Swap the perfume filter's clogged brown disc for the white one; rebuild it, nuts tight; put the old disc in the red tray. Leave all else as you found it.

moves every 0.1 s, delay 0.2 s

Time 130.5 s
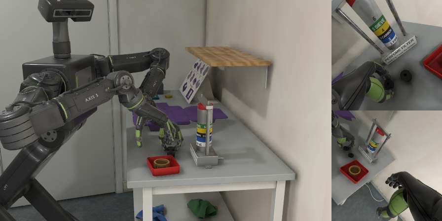C516 R491598511500600500592500539071t515504624i521590626m504590625r488590622l473590609e412566453 L504636597505600500401505490027t515477625i524435626m507435626r490460566l478461559e492553661

L499497501t502482495i499507498m500507497
L499493501i499509497m500509497r500500497l501500497
L499490501t501484496i499510497r500500497
L499490501l500500498
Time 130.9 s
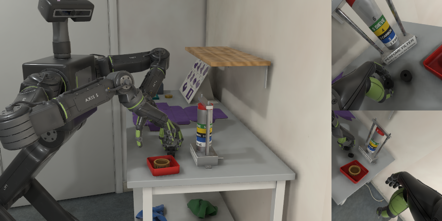C516 R491598511500600500592500539071t515504624i521590626m504590625r488590622l473590609e412566453 L504635597505600500401505490025t516473624i524434625m506434625r490460563l479460556e492552662

Lt500484496r500500497l500500498
hold
L499499501i498508498r500499497l500499498
hold
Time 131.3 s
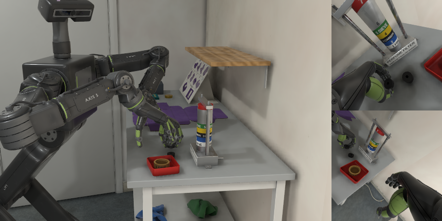C516 R491598511500600500592500539071t515504624i521590626m504590625r488590622l473590609e412566453 L504632597505600500401505490024t515474624i524435625m506435625r490460560l479460554e491551662

hold
Lm500508497r500499499l500499499
L500495501
L500488501e498490499
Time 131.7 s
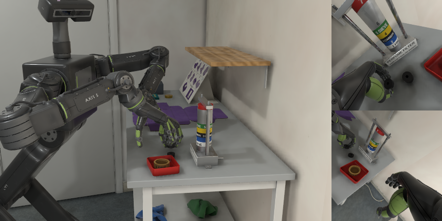C516 R491598511500600500592500539071t515504624i521590626m504590625r488590622l473590609e412566453 L504632597505600500401505490024t515474624i524434625m506435625r490459557l478459552e491551662

L500476500500499500500t501483495r500499499e497482502
L501463500500498500500e494476505
L503454500500498500500e491472508
L504451501500498500500i499509498r499499499e489471509
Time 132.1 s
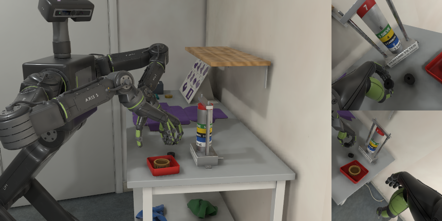C516 R491598511500600500592500539071t515504624i521590626m504590625r488590622l473590609e412566453 L505627597505600500401505489024t515474624i524434625m506435625r490459557l478459551e491547663

L504449501500498500500e488472508
L504449500500498500500e487473507
L503450500500498501500e487476506
L503450500499497500500e487477505
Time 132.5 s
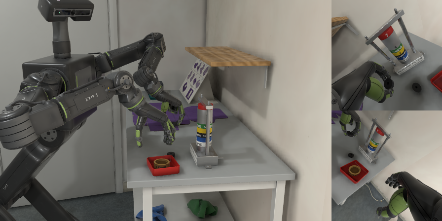C516 R491598511500600500592500539071t515504624i521590626m504590625r488590622l473590609e412566453 L507606597505600501401505486024t515474624i524435625m506435625r490458556l478459551e486534666

L504450500499497500500
L506454500500498500500
L511461500500498500500
L519471499500498500500
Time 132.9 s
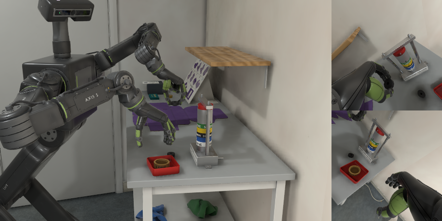C516 R491598511500600500592500539071t515504624i521590626m504590625r488590622l473590609e412566453 L509585596505600500402505482024t515474624i524435625m506435625r490457556l478459551e480524668

L530482496500498500500
L539492494500498499500e506501486
L541498495500498499500e507503485
L537500496500498499500e508505486
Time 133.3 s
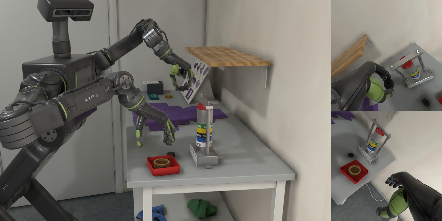C516 R491598511500600500592500539071t515504624i521590626m504590625r488590622l473590609e412566453 L520571595504600501402504479024t515474624i524435625m506435625r490457556l478459551e480521665

L526502497
L513505499499499499500
L505506500
hold
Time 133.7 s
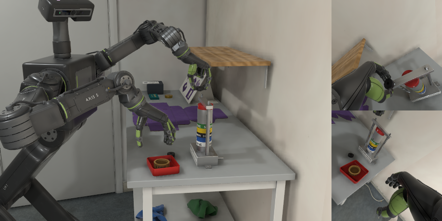C516 R491598511500600500592500539071t515504624i521590626m504590625r488590622l473590609e412566453 L534572592505600501403505476024t515474624i524435625m506435625r490457556l478459551e482523660

hold
hold
hold
L498501502
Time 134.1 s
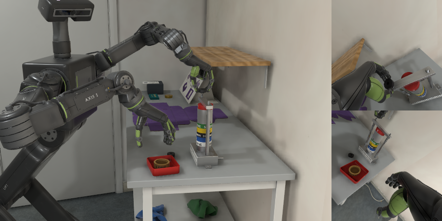C516 R491598511500600500592500539071t515504624i521590626m504590625r488590622l473590609e412566453 L535573592505600500403505476024t515474624i524435625m506435625r490457556l478459551e483524660

L497502503499500499500
L498502504
L500502503
L501502503
L501503503
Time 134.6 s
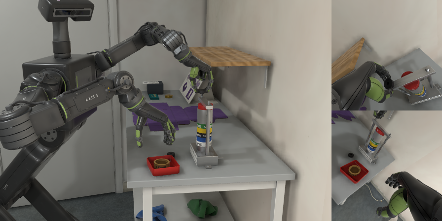C516 R491598511500600500592500539071t515504624i521590626m504590625r488590622l473590609e412566453 L535574593506600500403506476024t515474624i524435625m506435625r490457556l478459551e483524661

L499504502
L498505501t500483495m500507498
L499503501
L499501501
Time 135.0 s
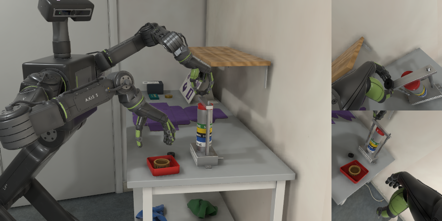C516 R491598511500600500592500539071t515504624i521590626m504590625r488590622l473590609e412566453 L535576593506600500403506476024t515474624i524435625m506435625r490457556l478459551e483525662

hold
hold
L500501501501525502500
L500501501502549503500t500488497i499506498m500505498e493516538
L499500502501553501500t501496499i500502499m500502499
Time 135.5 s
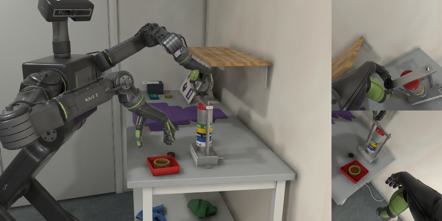C516 R491598511500600500592500539071t515504624i521590626m504590625r488590622l473590609e412566453 L535577593506600500402506481024t514474624i524435625m507434625r490457556l478459551e483527665

L499500502500550500500t501501500i500499500m500499500
L493499498500531499500t500503500i500497500m500497500
L482499491500497499500t499505500i500495500m500495500e499493497
L477498484500475500500i499493500m500493500r500500503l500501502e501478481
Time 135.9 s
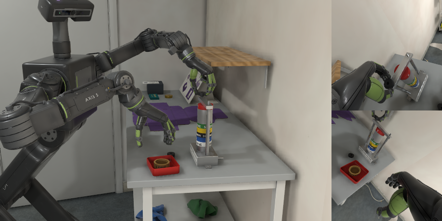C516 R491598511500600500592500539071t515504624i521590626m504590625r488590622l473590609e412566453 L535577593503600499412503547026t516475624i524433625m507434625r490457556l478459551e481534676

L480499482500468500500i499495500m500498499r500501503l501502505e505477468
L484499490500473500500i500498500m500503498r500502507l500501504e504483473
L486499502500484500500m500504498r500501504
L489499514500493500500m500503499r500500504l500500502
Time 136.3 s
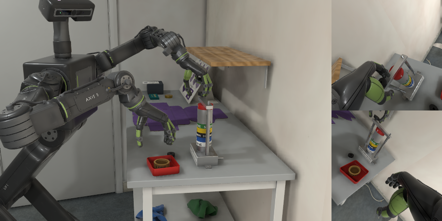C516 R491598511500600500592500539071t515504624i521590626m504590625r488590622l473590609e412566453 L527577587504600500402504521040t515479624i524426625m507423626r490458559l478460555e482527667

L493500524m499503500r500500502
L499501530r500500502l501500502
L506502531m498497502r500500502l501500502
L512503525500499501500m499495502
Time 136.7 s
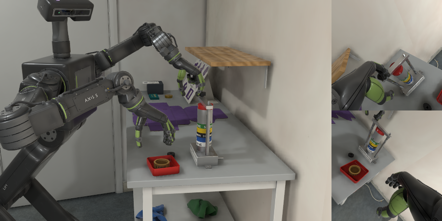C516 R490598510500600500592500539071t515504624i521590626m504590625r488590622l473590609e412566453 L523576590504600500401504512037t515480624i524426625m508431623r490459563l478460557e480526671

L516502517i499495501m500498501
L517501506i500493501r500501501l500501501
L514500495i500494501
L509499486e506496485
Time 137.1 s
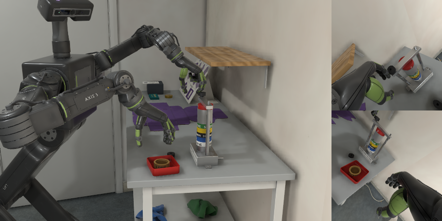C516 R491597511500600500592500539071t515504624i521590626m504590625r488590622l473590609e412566453 L527577601504600499401504510036t515480624i523430625m506427625r490459565l479460559e478529678

L503498479e507494480
L498498474e508495478
L493498473e507495479
L489498477i501505499
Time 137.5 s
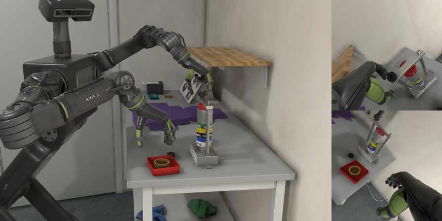C516 R491598511500600500592500539071t515504624i521590626m504590625r488590622l473590609e412566453 L532577597504600500401504510041t515480624i523422626m506427625r490460566l478461560e480528673

L485499483m501506499
L483499494i500502500m501508498
L483499506m500507498
L487499516
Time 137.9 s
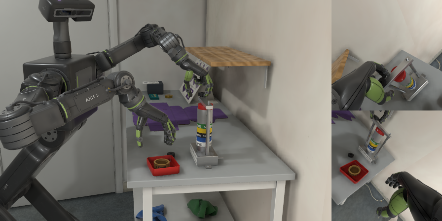C516 R491598511500600500592500539071t515504624i521590626m504590625r488590622l473590609e412566453 L529577587504600500401504510041t515480624i524426625m506423626r490460566l478461560e483526665

L492499523m499504499
L499500529
L506502531m499497501
L511502525m499495502e494505516
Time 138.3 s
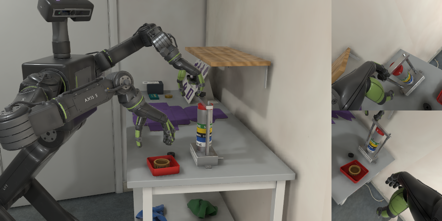C516 R490598510500600500592500539071t515504624i521590626m504590625r488590622l473590609e412566453 L523577590504600500401504511036t515480624i524427626m507432623r490460566l478461560e480526670

L516501517m500496501e497503509
L517501506i500493501e501502500
L514501496i501494500
L508499487i500497500
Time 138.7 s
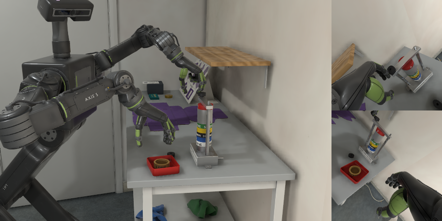C516 R491598511500600500592500539071t515504624i521590626m504590625r488590622l473590609e412566453 L528577601504600500401504510036t515480624i523430625m506428625r490460566l478461560e478529678

L503498479i501498500
L498498473
L493498472
L489498476i501505500
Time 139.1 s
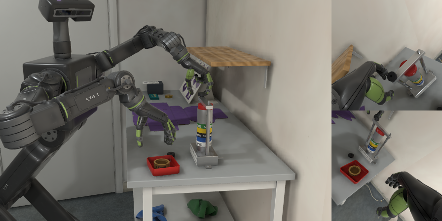C516 R491598511500600500592500539071t515504624i521590626m504590625r488590622l473590609e412566453 L532578597503600500401503510040t515480624i523422626m506427625r490460566l478461560e480529673

L485499483i500503500m501506499
L483499495m500508499e498494498
L484499506m500506499
L487499516m500502500
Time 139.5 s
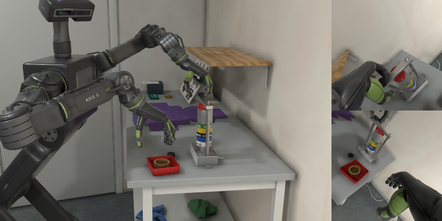C516 R491598511500600500592500539071t515504624i521590626m504590625r488590622l473590609e411566453 L528577586504600500401504511039t515480624i524427625m507425625r490460566l478461560e483526665

L492500524
L499500529
L506502531m498496501
L511502525m498494501
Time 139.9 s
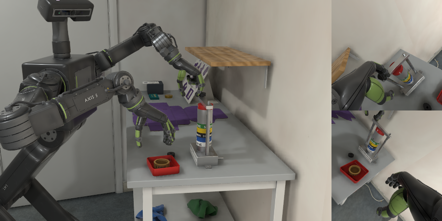C516 R490598510500600500592500539071t515504624i521590626m504590625r488590622l473590609e412566453 L523577590504600500401504512036t515480624i524427625m508431624r490460566l478461560e480526671

L516501517i499495501
L517501506i500493501m500499500
L514500496i500493501m501500500
L509499487i501497500e506496486
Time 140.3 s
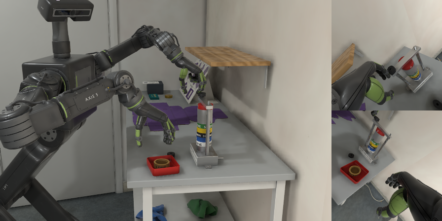C516 R491597511500600500592500539071t515504624i521590626m504590625r488590622l473590609e412566453 L527577601504600500401504511036t515480624i523431625m505427625r490460566l478461560e478529678

L503498479i501498500e507493480
L499498479
Li501504500
L497498496
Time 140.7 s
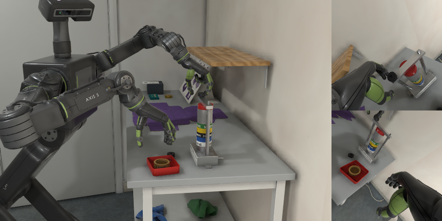C516 R491598511500600500592500539071t515504624i521590626m504590625r488590622l473590609e412566453 L532578595504600500401504510041t515480624i523421626m506427625r490460566l478461560e481528671

Li500505500
Li500506499m500503499
Lm500504499
L496499494i499507499
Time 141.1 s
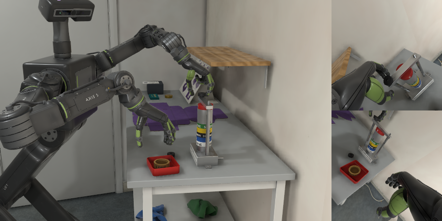C516 R491598511500600500592500539071t515504624i521590626m504590625r488590622l473590609e412566453 L532578593504600500401504510042t515480624i524423626m506424626r490460566l478461560e481528670

L492498484m501505500
L488498480i499506499
L485499484i500502500m501509499
L483499494i500498501m500510498
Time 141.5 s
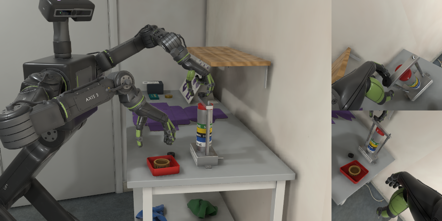C516 R491598511500600500592500539071t515504624i521590626m504590625r488590622l473590609e412566453 L532577591504600500401504510040t515480624i524428625m506421626r490460566l478461560e482527668

L483499506i500497501m499508498
L487499516
L492499523m499501499
L498500528m499499500e491502521
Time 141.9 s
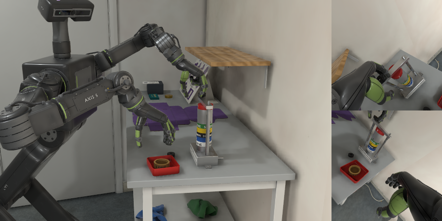C516 R490598511500600500592500539071t515504624i521590626m504590625r488590622l473590609e412566453 L524577587504600500401504511036t515480624i524428626m507431625r490460566l478461560e481526668

L505501529m499496501e491504522
L511501524m500495501e494506517
L515501516i500494500m500496501e497505509
L516500506m500497501
